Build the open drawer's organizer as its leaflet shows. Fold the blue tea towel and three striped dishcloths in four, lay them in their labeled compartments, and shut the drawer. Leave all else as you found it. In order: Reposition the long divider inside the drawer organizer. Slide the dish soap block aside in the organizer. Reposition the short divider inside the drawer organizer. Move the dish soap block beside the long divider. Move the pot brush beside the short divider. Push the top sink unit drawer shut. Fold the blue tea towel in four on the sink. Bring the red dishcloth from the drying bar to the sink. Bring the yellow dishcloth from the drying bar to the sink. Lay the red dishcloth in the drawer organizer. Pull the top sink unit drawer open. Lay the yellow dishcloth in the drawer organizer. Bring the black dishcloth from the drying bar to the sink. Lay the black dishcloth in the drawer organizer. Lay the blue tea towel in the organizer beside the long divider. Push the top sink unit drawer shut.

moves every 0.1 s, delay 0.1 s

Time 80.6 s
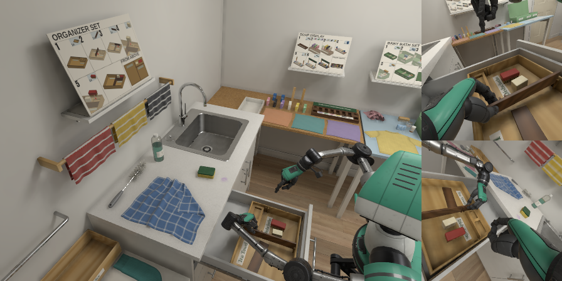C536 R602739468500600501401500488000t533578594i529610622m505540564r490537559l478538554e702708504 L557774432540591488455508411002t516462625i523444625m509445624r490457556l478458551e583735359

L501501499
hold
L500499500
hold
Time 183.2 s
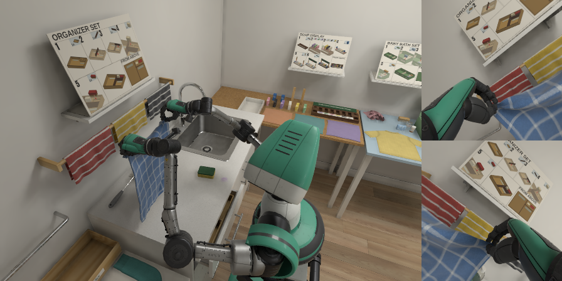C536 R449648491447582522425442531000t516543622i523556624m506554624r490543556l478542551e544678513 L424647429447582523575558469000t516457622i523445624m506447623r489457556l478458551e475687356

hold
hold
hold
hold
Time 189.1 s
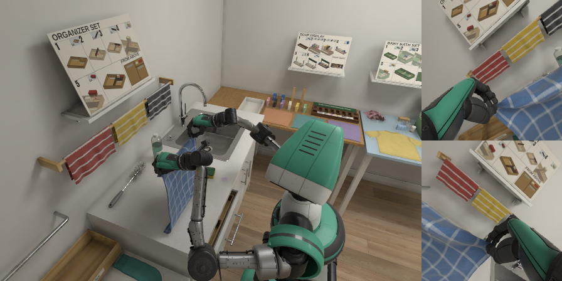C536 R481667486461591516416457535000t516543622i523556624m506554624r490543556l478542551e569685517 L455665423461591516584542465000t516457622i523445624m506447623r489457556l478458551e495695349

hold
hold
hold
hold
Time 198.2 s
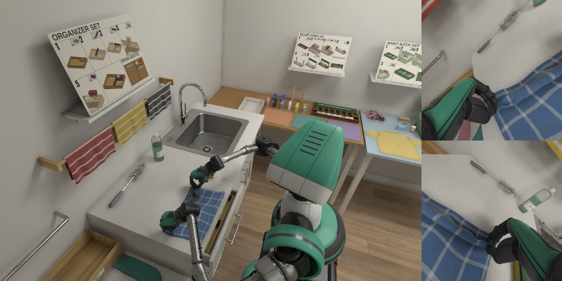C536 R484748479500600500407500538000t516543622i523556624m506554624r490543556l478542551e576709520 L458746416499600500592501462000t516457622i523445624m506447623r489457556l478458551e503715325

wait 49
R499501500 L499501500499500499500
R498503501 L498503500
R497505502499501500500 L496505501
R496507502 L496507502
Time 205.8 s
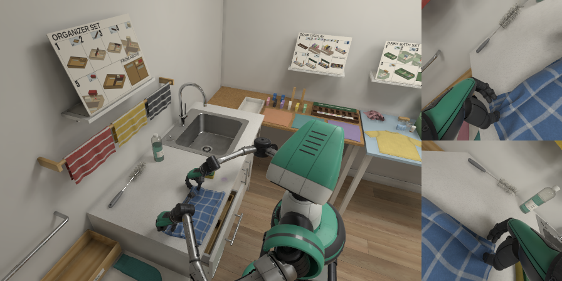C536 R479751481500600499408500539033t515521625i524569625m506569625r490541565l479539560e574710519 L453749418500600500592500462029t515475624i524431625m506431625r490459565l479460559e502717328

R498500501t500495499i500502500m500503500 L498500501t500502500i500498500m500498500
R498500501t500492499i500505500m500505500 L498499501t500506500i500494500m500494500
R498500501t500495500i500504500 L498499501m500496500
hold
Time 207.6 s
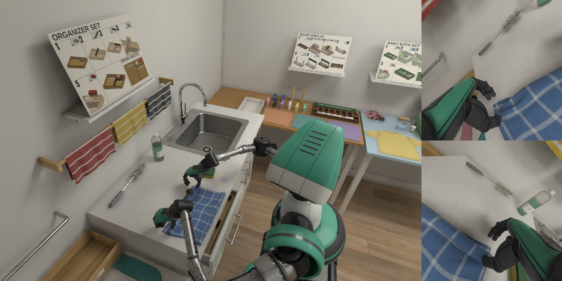C536 R478745482500600500408500539042t515519624i524575625m507575625r490540566l479539560e573708519 L452743419500600500592500462042t515481624i524425625m506425625r490460566l478461560e501715330

R497471499502500504500t500501500m500499500 L498471502502500504500t500499500m500501500
R496465500503499507500 L497464503503500507500
R495460500504499510500i500499500 L496459504504500510500
R494456500504500511500 L495456505504500511500
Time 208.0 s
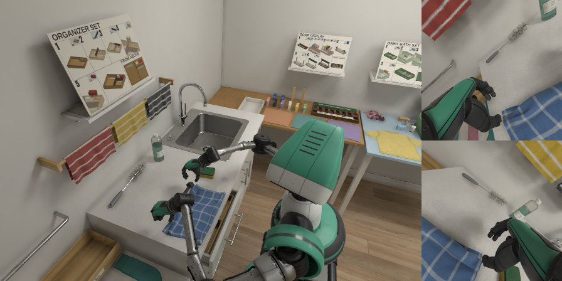C536 R476732482492600504408491538040t515519625i524575625m507574625r490540566l479539560e571704519 L450730420492600504592509463040t515481624i524425625m506425625r490460566l478461560e500712330

R492454500504500512500 L494454505504500512500e496484502
R490454500505499513500 L493455506504501513500
R489455500505498513500 L491455508505502514500t500499500i500501500
R487456501506498514500 L489456509505503514500
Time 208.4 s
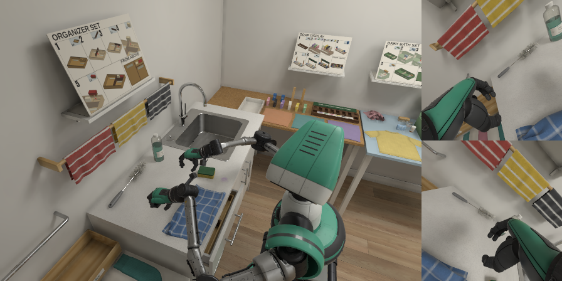C536 R472713482475596511411473536040t515519625i524574625m507574625r490540566l479539560e571699519 L447711423475596510589527463040t515481624i524425625m506426625r490460566l478461560e498706331

R485457501506497515500 L488457510505503515500
R484457501506497515500 L488457510505503516500
R484457501506497515500 L488458511506503516500m500501500
R484457502507497516500 L487458511506503515500e498490505
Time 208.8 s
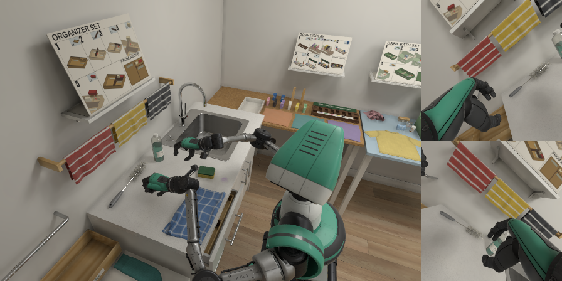C536 R465694483455588518417452529040t515519625i524574625m507574625r490540566l479539560e569695518 L441692427456588519579548462039t515480624i524426625m506426625r490460566l478461560e497703334

R484458502507497516500 L487458510505504516500
R484458501506496516500 L487458510505504516500
R484458501506496515500t500501500i500499500m500499500 L487459511505503516500
R484458502507497515500 L486458511506503516500
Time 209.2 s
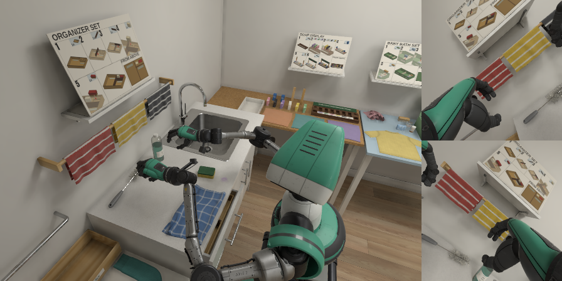C536 R457676484436574523429433519040t515519625i524574625m507574625r490540566l479539560e568691517 L435674432439574529564567463038t515480624i524426625m506427625r490459566l478461560e496699336

R484459502506497515500 L487459510506503516500
R485463502505497514500 L488464509505503514500e498493508
R487468501505497513500 L490469508504503512500
R491477501504498509500 L493477506503502509500
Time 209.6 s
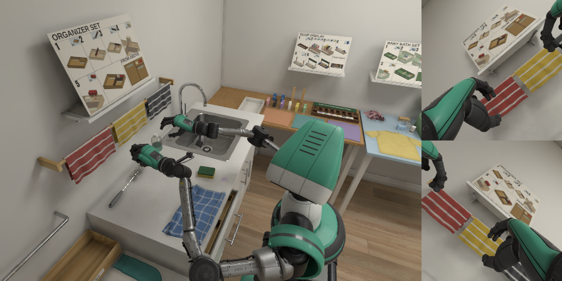C536 R450659486423558526443419510038t515520625i524573625m506573625r490540566l479539560e565688515 L430657437427558536547581467038t515480624i524426625m506427625r490459566l478461560e495696341

R495485501502499506500 L496485503502501506500
R498492500 L498493501
L500497501501500501500
L500499500
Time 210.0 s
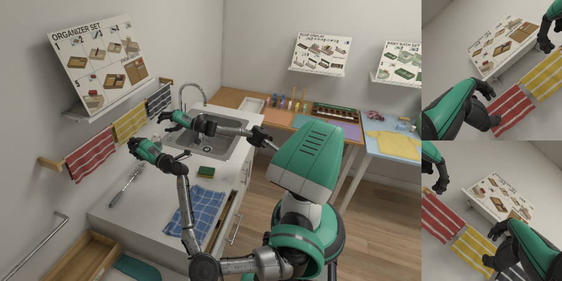C536 R447653486418551527449415506038t515520625i524573625m506573625r490540566l479539560e564687513 L428652439424551539541585468038t515480624i524426625m506427625r490459566l478461560e495695343

hold
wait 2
B502503500
B508512500
B515524499
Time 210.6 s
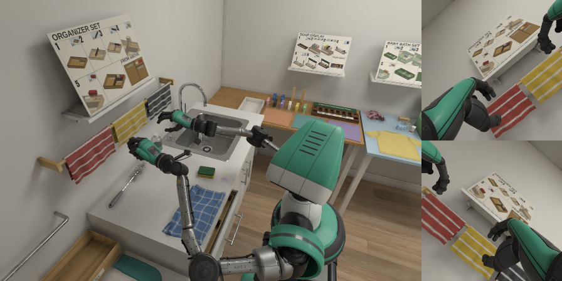C536 R448653486418551527449414507038t515520625i524573625m506573625r490540566l479539560e563688513 L428652439423551539541586469038t515480624i524426625m506427625r490459566l478461560e495695343

R495502496501500500500 B523535499
R493502494 B528543499
B531548499
B530548499
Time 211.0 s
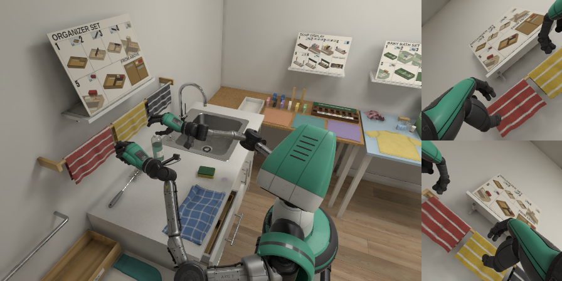C536 R435653477418550527449414506038t515520625i524573625m506573625r490540566l479539560e551688504 L415652430423551539541586469038t515480624i524426625m506427625r490459566l478461560e482695334

B528543499
B523535499
B516524500
B507511500
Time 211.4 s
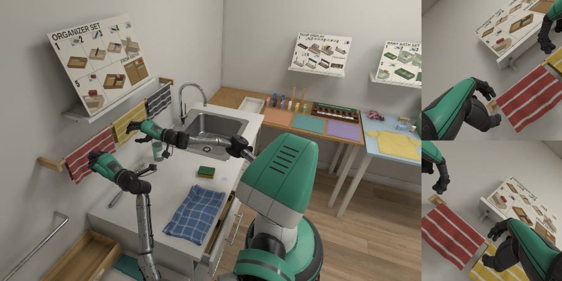C536 R415654463418551528449414506038t515520625i524573625m506573625r490540566l479539560e532688490 L395652416424551540541586469038t515480624i524426625m506427625r490459566l478461560e462695320

hold
hold
L504498502
L498501498500500500500
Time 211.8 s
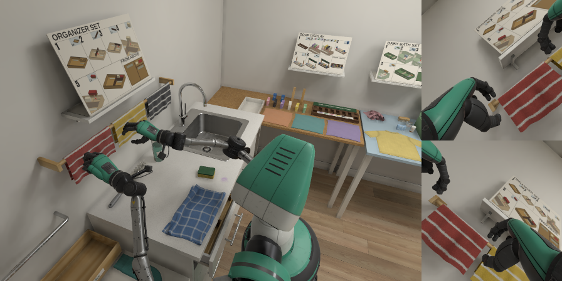C536 R415653463418550527449414507038t515520625i524573625m506573625r490540566l479539560e531688490 L395651416424551540541586468038t515480624i524426625m506427625r490459566l478461560e461695320

hold
hold
hold
hold
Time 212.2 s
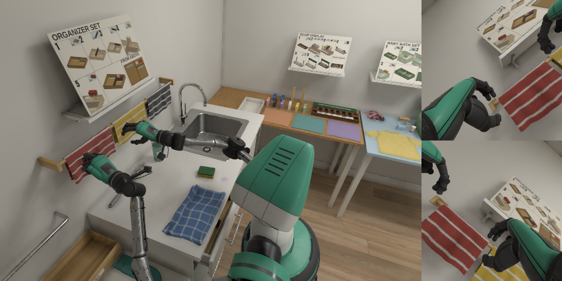C536 R414654462418551527449414506038t515520625i524573625m506573625r490540566l479539560e531688490 L394652415424551540541586468038t515480624i524426625m506427625r490459566l478461560e461695319

hold
hold
R496499501 L496499501
R493497503 L493498504500500499500
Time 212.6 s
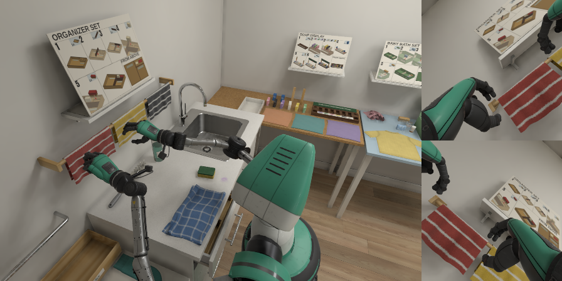C536 R415653463418551527449414506038t515520625i524573625m506573625r490540566l479539560e531688490 L395652416424551540541586468038t515480624i524426625m506427625r490459566l478461560e461695320

R487495505 L487496507499500498500
R481494508499500499500 L481494509499500497500
R475492510 L476493512499500497500
R472491511500500499500 L473492513499500497500
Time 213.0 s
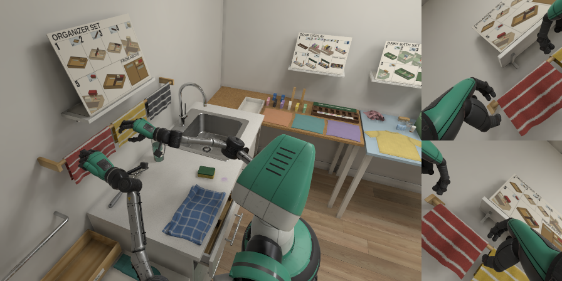C536 R409652465419551527448415507038t515520625i524573625m506573625r490540566l479539560e528686487 L389650419425553539543584467038t515480624i524426625m506427625r490459566l478461560e461692324

R472491512500500499500 L472492514498500497500
R474492511 L473493513499500497500
R478495510 L477496511499499498500
R481498508500500500500 L481500509499499499500
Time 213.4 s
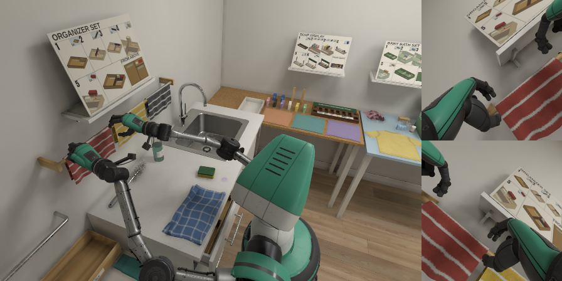C536 R397649470420554526446416507038t515520625i524573625m506573625r490540566l479539560e522682480 L378648425428558538547581465038t515480624i524426625m506427625r490459566l478461560e462685336

R484502506 L484503507
R487504505 L486506505500500500500
R489506505 L489507504
R489507504 L490508503
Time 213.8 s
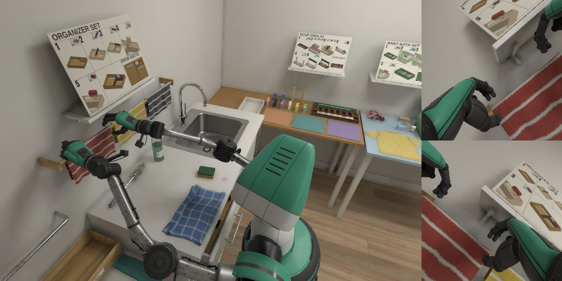C536 R390650473420554526446416507038t515520625i524573625m506573625r490540566l479539560e518680475 L371649428429560537549580465038t515480624i524426625m506427625r490459566l478461560e464682344

R490506504 L491507503
R492505503 L492506503
R495503502 L495504502
R497502502 L497503501
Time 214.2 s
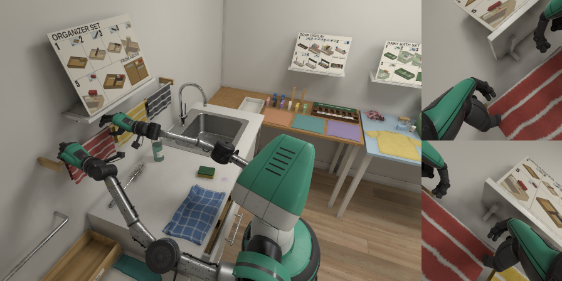C536 R386653475420554526446416507038t515520625i524573625m506573625r490540566l479539560e515680471 L367652430429560537548580465038t515480624i524426625m506427625r490459566l478461560e465682348

L499501501
hold
hold
hold
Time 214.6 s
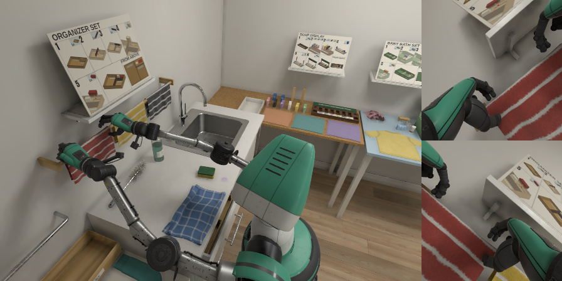C536 R385654475420554526446416507038t515520625i524573625m506573625r490540566l479539560e515680470 L366653430429559537548580465038t515480624i524426625m506427625r490459566l478461560e465682349

hold
hold
hold
Rt500503500i500498500m500497500 Lt500497500i500503500m500503500
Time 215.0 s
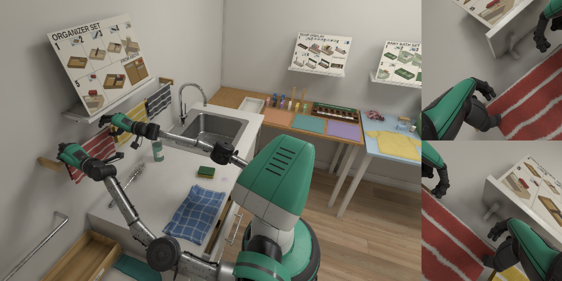C536 R385654476420554526446416507038t515520625i524573625m506573625r490540566l479539560e515680470 L366653430429559537548580465038t515480624i524426625m506427625r490459566l478461560e465682349

Rt500504499m500498499l500500499 Li500502500m500501500r500500499l501500499
Rt500502500i500498500m500498500l501500500 Lt501492498i499504499m500503499r500500497l501499498
Rt500503500i500498500m500499500 Lt500499500i500501500m500501500r499500500l500499500
Rt500506499i500497499m500497499r500501498l500501498 Lt500497500i500502500m500502500r499500500l500500499
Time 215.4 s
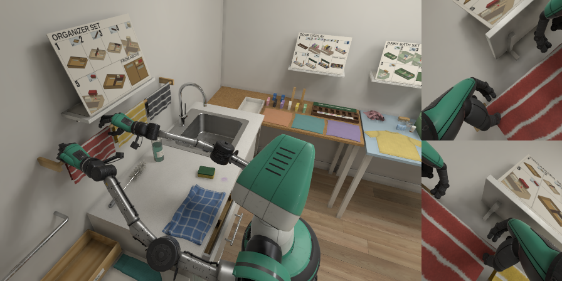C536 R385654476420554526446416507033t515523624i524571625m506571625r490540566l479539559e515680470 L366653430429559537548580465032t515476624i524429625m506429625r491459565l479461559e465682349

Rt500503500i500497500m500497500r500500501l500501500 Lt500502501i500500501r500500501l500500501
Rt500502500i500498500m500498500r500500501 Lt499500500
Rt500499501i500500501l500499501 Lt500495499i500503499m500503499r500500499l501500500
Rt500501500i500499500 Lt500499500i500502499m500499500r500500501l500500501
